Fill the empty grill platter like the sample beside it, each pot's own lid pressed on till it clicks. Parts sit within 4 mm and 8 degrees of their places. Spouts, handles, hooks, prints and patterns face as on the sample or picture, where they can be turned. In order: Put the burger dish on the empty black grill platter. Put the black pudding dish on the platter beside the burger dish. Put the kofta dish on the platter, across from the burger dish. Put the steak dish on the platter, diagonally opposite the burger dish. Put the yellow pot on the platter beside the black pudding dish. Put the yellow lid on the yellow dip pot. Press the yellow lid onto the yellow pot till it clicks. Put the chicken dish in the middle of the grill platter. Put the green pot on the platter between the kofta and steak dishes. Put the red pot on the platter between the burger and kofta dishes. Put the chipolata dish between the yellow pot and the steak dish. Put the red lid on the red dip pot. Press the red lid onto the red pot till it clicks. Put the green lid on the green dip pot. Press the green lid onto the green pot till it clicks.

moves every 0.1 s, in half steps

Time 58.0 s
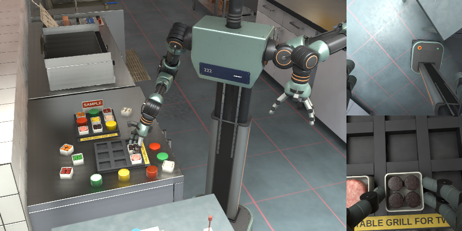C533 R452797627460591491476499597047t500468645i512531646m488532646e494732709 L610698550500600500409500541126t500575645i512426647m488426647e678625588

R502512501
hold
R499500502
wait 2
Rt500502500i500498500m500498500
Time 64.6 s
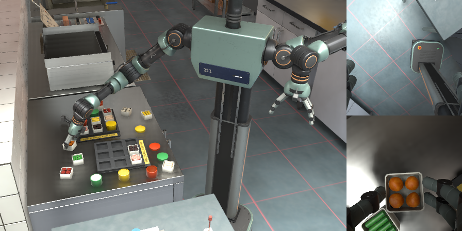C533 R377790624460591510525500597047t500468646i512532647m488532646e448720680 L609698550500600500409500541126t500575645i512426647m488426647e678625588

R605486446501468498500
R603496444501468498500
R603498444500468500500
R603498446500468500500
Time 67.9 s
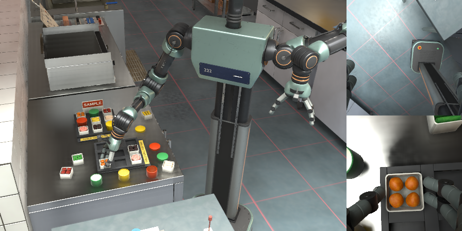C533 R421798600460591490477500597051t500466646i512534647m488534647e475739679 L610698550500600500409500541126t500575645i512426647m488426647e678625588

R501488502t500495500i500504500m500504500
R501476502
R496466501
R469462493500504500500
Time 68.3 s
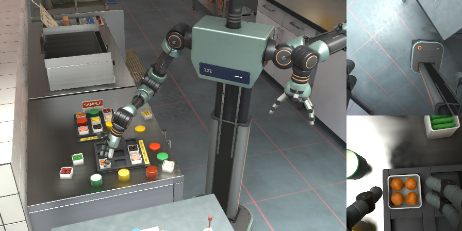C533 R420793600460591490477500597059t500461646i512537647m488537647e473738680 L610698550500600500409500541126t500575645i512426647m488426647e678625588

R437464482500510500500
R412478473500514500500
R399488469500516500500
R395496468500516500500
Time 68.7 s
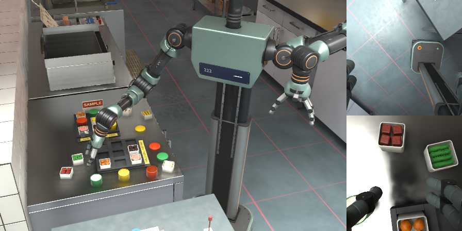C533 R401789594459591495487500599059t500461646i512537647m488537647e463735670 L610698550500600500409500541126t500575645i512426647m488426647e678625588

R397498469500516500500
R404498473500516500500
R419500477500512500500
R442500484500508500500
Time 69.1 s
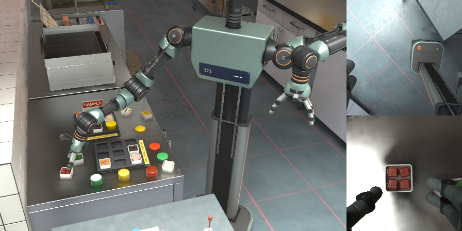C533 R382790588460592499497500600059t500461646i512537647m488537647e456729652 L610698550500600500409500541126t500575645i512426647m488426647e678625588

R463500490499506502500
R485500496
hold
hold
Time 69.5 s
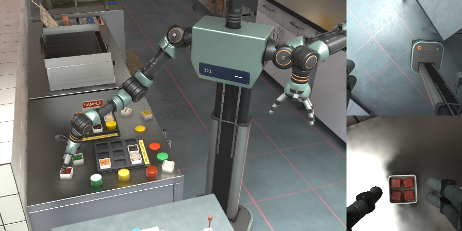C533 R379790587459591500499500600059t500461646i512537647m488537647e455726647 L610698550500600500409500541126t500575645i512426647m488426647e678625588

R501498502500500500500
hold
hold
R500506500
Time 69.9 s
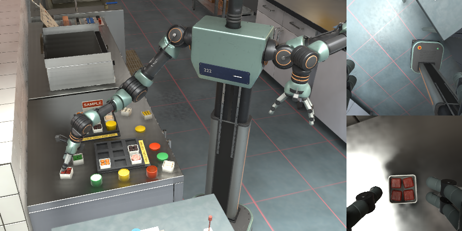C533 R379790587460591500499500600059t500461646i512537647m488537647e455726647 L610698550500600500409500541126t500575645i512426647m488426647e678625588

R501516498
R501526496
R501532496
R501532498
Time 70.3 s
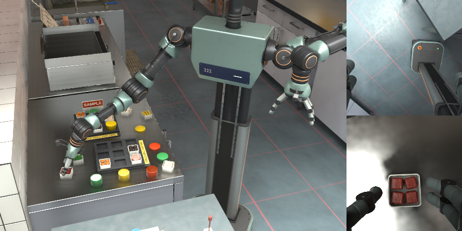C533 R379796586460592500499500600059t500461646i512537647m488537647e455726643 L610698550500600500409500541126t500575645i512426647m488426647e678625588

R500530500t500505500i500496500m500496500
R501522502t500512500i500489500m500489500
R501512502t500504499i500497500m500497500
Rt500503500i500498500m500498500
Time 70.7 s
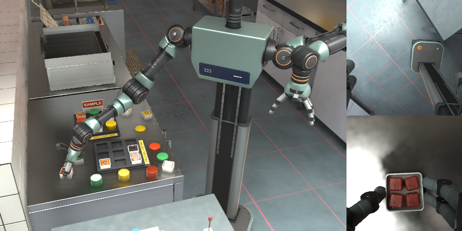C533 R379800586459591500499500600048t500467646i512532647m488532647e456726641 L610698550500600500409500541126t500575645i512426647m488426647e678625588

R501502502t500504499i500498499m500498500
Rt500507499i500495499m500496499
Rt500506499
hold
R501496502
R502492501
